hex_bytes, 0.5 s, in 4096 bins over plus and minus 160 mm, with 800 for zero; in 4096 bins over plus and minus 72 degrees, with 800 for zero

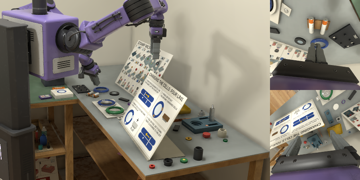R 103 405 1763, 0 100 0, -6 0 100, 94. L -190 670 2143, 29 86 41, -80 -1 60, 7. Base. Camera 742, 1 31 95, 100 -4 0

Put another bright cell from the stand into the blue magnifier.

8008008008008008000008ED3D976E90E8019CBED7800800800
